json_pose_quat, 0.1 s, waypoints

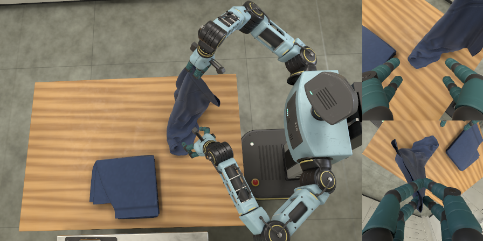R 487 -160 1271, 24 9 -97, 68 70 24, 0, tips 19 -3 130, 19 5 133, -19 7 133, -19 -8 134. L 497 50 1092, 37 -43 -82, -76 -65 0, 76, tips 19 46 131, 19 -46 131, -19 -46 131, -19 46 131. Base. Camera 499 382 2420, 4 -30 -95, -100 2 -5
{"right": {"position": [0.487, -0.160, 1.271], "rotation": [0.097, 0.379, 0.916, 0.090], "gripper": 0.000, "thumb": [0.019, -0.003, 0.130], "index": [0.019, 0.005, 0.133], "middle": [-0.019, 0.007, 0.133], "ring": [-0.019, -0.008, 0.134]}, "left": {"position": [0.497, 0.050, 1.092], "rotation": [0.125, 0.866, -0.400, 0.271], "gripper": 0.076, "thumb": [0.019, 0.046, 0.131], "index": [0.019, -0.046, 0.131], "middle": [-0.019, -0.046, 0.131], "ring": [-0.019, 0.046, 0.131]}, "base": [0.000, 0.000, 0.000]}

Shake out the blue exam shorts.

{"right": {"thumb": [0.019, 0.024, 0.111], "index": [0.019, -0.038, 0.095], "middle": [-0.019, -0.038, 0.095], "ring": [-0.019, 0.038, 0.094]}, "left": {"position": [0.496, 0.051, 1.093], "rotation": [0.127, 0.866, -0.399, 0.274], "index": [0.019, -0.047, 0.131], "middle": [-0.019, -0.045, 0.131]}, "base": [0.001, 0.001, 0.001]}
